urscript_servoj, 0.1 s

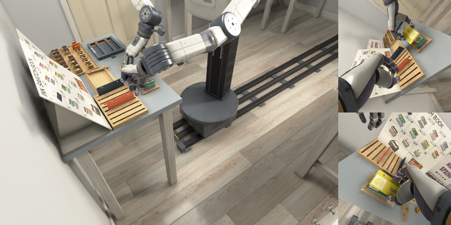R joints 106 11 -116 95 66 -68 105, 583 14 884, -2 5 -100, 98 -20 -3, 55, tips 16 12 125, 21 81 126, 4 82 125, -12 80 122, -27 78 109. L joints 79 15 -40 27 88 -90 -102, 732 169 938, 28 -17 -95, 24 97 -10, 13, tips 15 -33 124, 23 -61 125, 7 -61 126, -10 -40 66, -21 -39 59. Torso joints 622. Base. Camera 1072 717 1467, -46 -51 -72, -69 72 -6
servoj([1.8450, 0.1959, -2.0301, 1.6579, 1.1561, -1.1870, 1.8257]) # right
rq_move(109) # right
set_thumb([0.016, 0.012, 0.125]) # right
set_index([0.021, 0.081, 0.126]) # right
set_middle([0.004, 0.082, 0.125]) # right
set_ring([-0.012, 0.080, 0.122]) # right
set_little([-0.027, 0.078, 0.109]) # right
servoj([1.3821, 0.2672, -0.6963, 0.4788, 1.5374, -1.5757, -1.7765]) # left
rq_move(220) # left
set_thumb([0.015, -0.033, 0.124]) # left
set_index([0.023, -0.061, 0.125]) # left
set_middle([0.007, -0.061, 0.126]) # left
set_ring([-0.010, -0.040, 0.066]) # left
set_little([-0.021, -0.039, 0.059]) # left
set_torso([0.622])
set_base([0.000, 0.000, 0.0000])

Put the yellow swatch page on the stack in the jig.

servoj([1.8347, 0.1930, -2.0340, 1.6513, 1.1476, -1.1824, 1.8284]) # right
rq_move(149) # right
set_thumb([0.015, 0.018, 0.125]) # right
set_index([0.021, 0.078, 0.125]) # right
set_middle([0.004, 0.081, 0.125]) # right
set_ring([-0.012, 0.079, 0.122]) # right
rq_move(221) # left
set_index([0.023, -0.061, 0.126]) # left
set_base([0.000, 0.000, -0.0001])
